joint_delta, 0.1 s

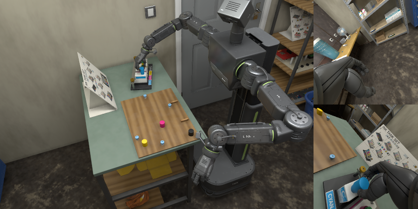R joints 102 91 -119 98 94 -36 -12, 463 -473 146, 0 0 -100, 97 26 0, 24, tips 12 20 104, 20 57 105, 5 56 105, -8 35 47, -18 35 43. L joints 98 90 -101 110 57 -68 62, 472 487 231, 0 0 -100, -82 -57 0, 39, tips 13 -13 105, 20 -65 106, 6 -65 105, -9 -34 56, -18 -33 50. Torso joints 760. Base. Camera 733 930 1127, -18 -70 -69, -95 31 -7

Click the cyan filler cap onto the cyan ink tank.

R495497496497501509499485t502521494i499489497m499490496r499499501l500500500 L500499500500500499500501t500500500i500500500m500499500r500500500l500500499 B500500500
